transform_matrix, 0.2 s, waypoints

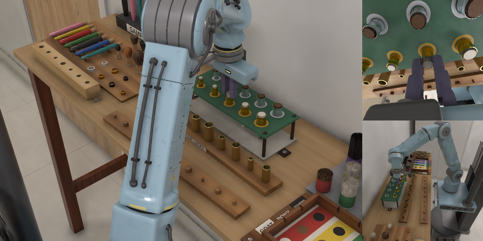R 489 248 108, 0 0 -100, -1 -100 0, 13. Base. Camera -193 -477 765, 48 64 -60, 78 -63 -5
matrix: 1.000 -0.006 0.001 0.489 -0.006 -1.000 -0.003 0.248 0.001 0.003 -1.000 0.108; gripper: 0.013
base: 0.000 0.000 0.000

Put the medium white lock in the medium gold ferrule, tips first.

matrix: 1.000 0.000 0.000 0.489 0.000 -1.000 0.000 0.248 0.000 0.000 -1.000 0.107; gripper: 0.010
